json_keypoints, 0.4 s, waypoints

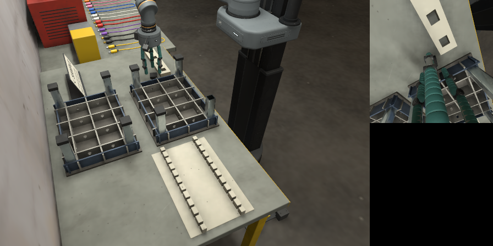R 476 -86 62, 0 0 -100, -98 -20 0, 57. Base. Camera 808 994 783, -30 -65 -70, -91 42 0
{"arm": {"points": [476.1, -85.5, 182.2, 513.6, -77.7, 62.2, 438.1, -93.3, 62.3]}, "base": [0.0, 0.0, 0.000]}

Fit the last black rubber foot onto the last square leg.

{"arm": {"points": [475.8, -83.9, 152.1, 513.4, -75.8, 32.0, 438.0, -92.1, 32.1]}}
